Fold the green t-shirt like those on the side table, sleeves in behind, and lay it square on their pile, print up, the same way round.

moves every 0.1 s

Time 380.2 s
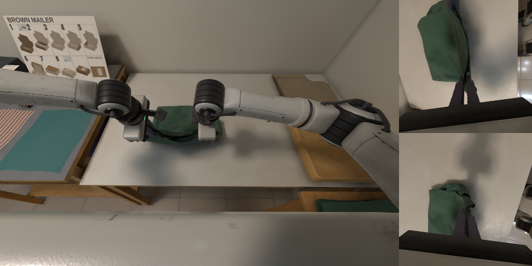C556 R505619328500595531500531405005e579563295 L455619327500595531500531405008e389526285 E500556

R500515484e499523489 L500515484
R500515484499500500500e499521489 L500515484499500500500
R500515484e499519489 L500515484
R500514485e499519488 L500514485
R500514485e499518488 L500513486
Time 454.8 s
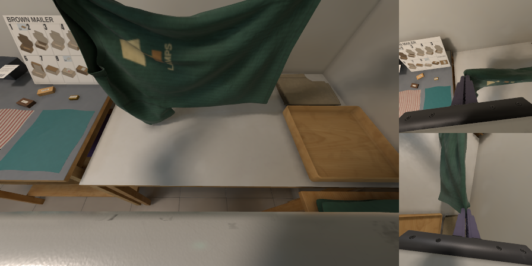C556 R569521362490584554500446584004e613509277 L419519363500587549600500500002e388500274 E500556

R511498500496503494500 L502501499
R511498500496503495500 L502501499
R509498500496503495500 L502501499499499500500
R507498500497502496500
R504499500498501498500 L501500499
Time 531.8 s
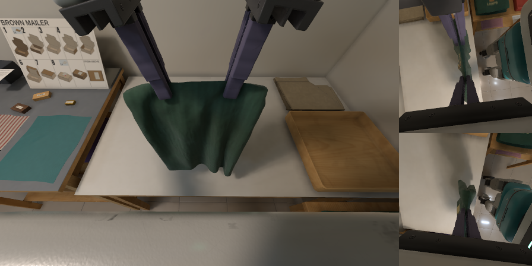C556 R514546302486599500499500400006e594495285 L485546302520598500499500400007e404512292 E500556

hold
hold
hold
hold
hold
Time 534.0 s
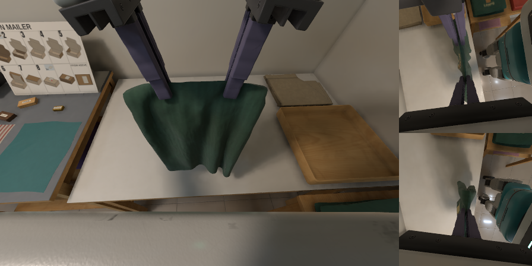C556 R514546302487599500499500400006e593495286 L485546302520598500499500400007e403512291 E500556

L501500500 B500500461
B500500455
R501500500 B500500449
B500500444
B500500439
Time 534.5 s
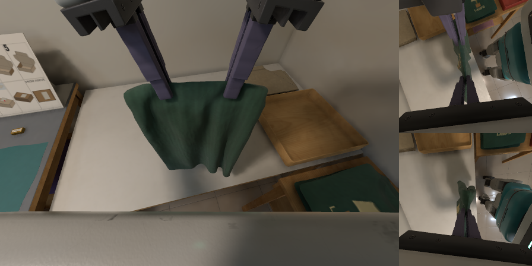C556 R514546302486599500499500400006e593495287 L485546302520598500499500400007e402512290 E500556

B500500435
B500500431
L501499500 B500500427
B500500424
R501499500 B500500421
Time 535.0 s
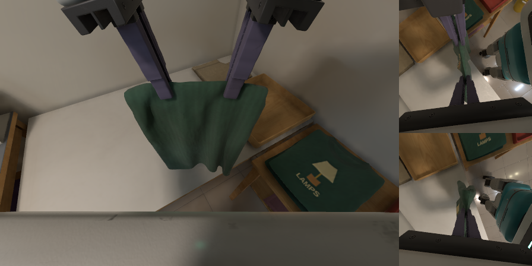C556 R514546302486599500499500400006e592495287 L485546302520598500499500400007e402512290 E500556

B500500419
B500500418
B500500418
B500500417
R500500499 B500500417
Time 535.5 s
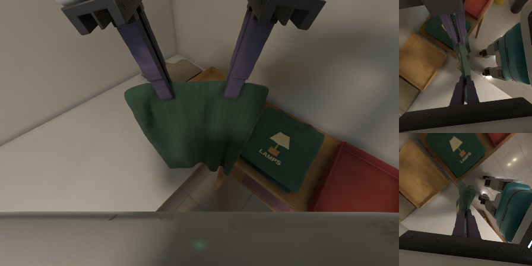C556 R514546302486599500499500400006e594495284 L485546302520598500499500400007e405512293 E500556

B500500418
B500500419
B500500421
B500500424
B500500427
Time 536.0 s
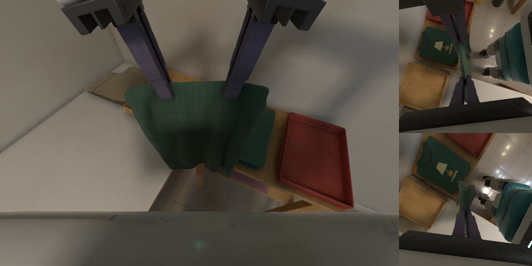C556 R514546302486599500499500400006e592495287 L485546302520598500499500400007e402512290 E500556

B500500430
B500500434
R500500500500500499500 B500500439
L499500500 B500500443
B500500448
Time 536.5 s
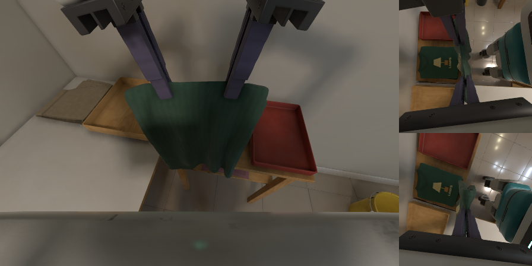C556 R514546302487599500499500400006e593495287 L485546302520598500499500400007e403512291 E500556

B500500454
R499500500 B500500460
Re500497498 B500500466
B500500473
B500500480
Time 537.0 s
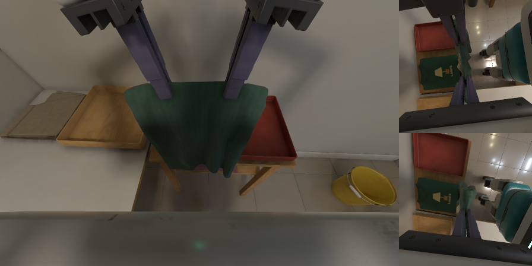C556 R514546302487599500499500400006e593494285 L485546302520598500499500400007e404512292 E500556

B500500486
R499499500 L499500500 B500500492
B504500498
B517500500
B532500500
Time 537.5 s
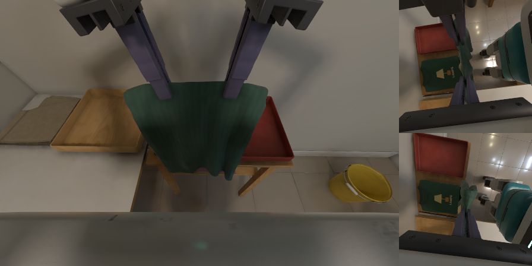C556 R514546302487599501499500400006e594494284 L485546302520598501499501400007e404512292 E500556

L500501504 B542500500
B542500500
B531500500
B514500500
hold
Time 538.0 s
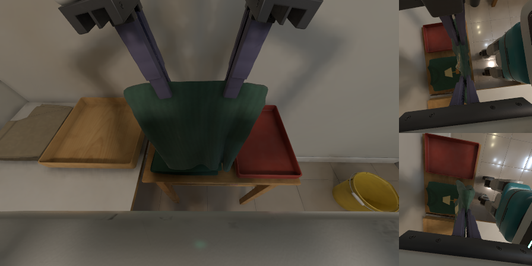C556 R514546302487599499499499400006e594494284 L485546302520598500499500400007e404512292 E500556

hold
hold
hold
hold
hold
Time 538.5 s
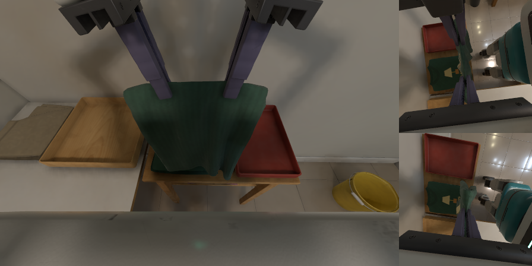C556 R514546302487599500499500400006e594494284 L485546302520598500499500400007e404512292 E500556

hold
hold
hold
hold
hold
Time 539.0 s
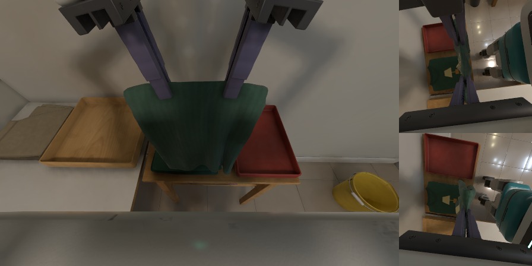C556 R514546302487599500499500400006e594494284 L485546302520598500499500400007e404512292 E500556

hold
hold
hold
hold
hold
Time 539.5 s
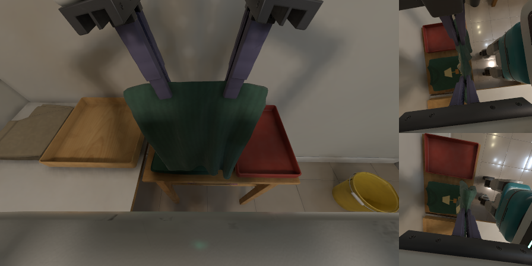C556 R514546302487599500499500400006e594494284 L485546302520598500499500400007e404512292 E500556

hold
hold
hold
hold
hold
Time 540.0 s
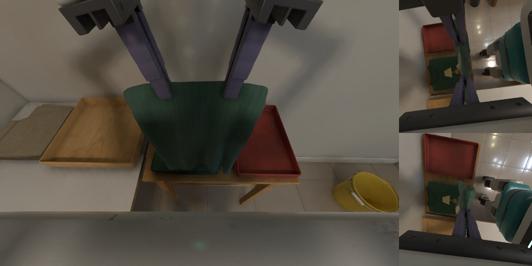C556 R514546302487599500499500400006e594494284 L485546302520598500499500400007e404512292 E500556

hold
hold
hold
hold
hold
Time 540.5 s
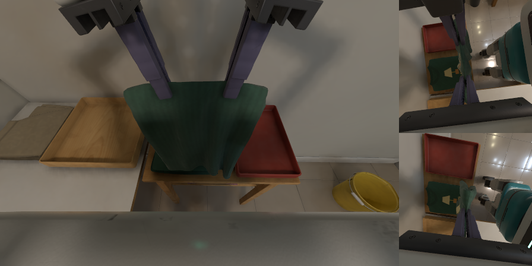C556 R514546302487599500499500400006e594494284 L485546302520598500499500400007e404512292 E500556

hold
hold
hold
hold
hold
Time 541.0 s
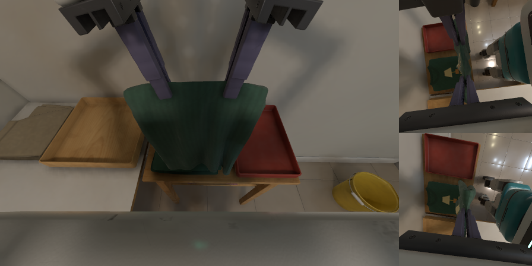C556 R514546302487599500499500400006e594494284 L485546302520598500499500400007e404512292 E500556

hold
hold
hold
hold
hold
